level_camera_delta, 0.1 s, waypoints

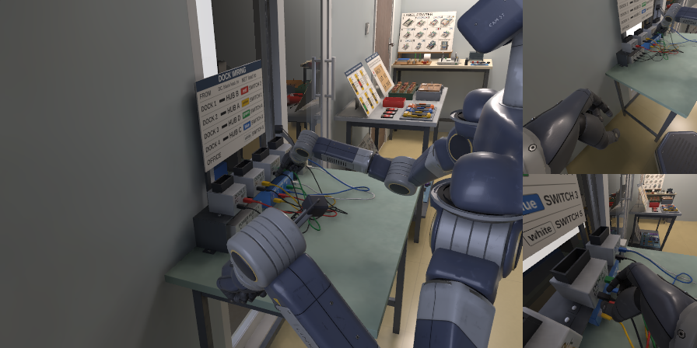R 34 575 1411, -57 78 25, 40 0 92, 9, tips 15 30 124, 15 65 125, 6 43 70, -10 41 64, -22 40 58. L -11 441 555, 29 93 24, 64 1 -77, 15, tips 15 -26 124, 15 -68 126, 6 -43 74, -10 -40 66, -21 -39 59. Base. Camera 714, -2 38 92, 100 6 0

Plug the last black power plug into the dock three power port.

R500499500500500500499t500500500i500500501m500500502r500500502l500500501 L500500500499499500499t499500500i500500500m500500500r500500499l500500500 B500500500
